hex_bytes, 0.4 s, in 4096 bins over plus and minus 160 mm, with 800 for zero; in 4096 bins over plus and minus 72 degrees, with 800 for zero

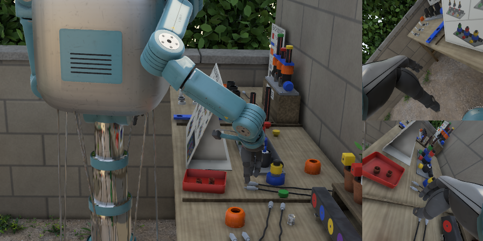R 209 576 1297, 0 100 1, 41 -1 91, 34, tips 15 23 124, 21 71 126, 4 71 125. L -152 576 1810, 0 100 0, -13 0 -99, 96, tips 15 12 123, 21 -106 124, 4 -106 125. Base. Camera 670, 1 31 95, 100 -2 0

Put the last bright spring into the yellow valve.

4F46F8871808802AA1A63800800800800800800800800800800800800800800800000800800800800800800800800800800800800
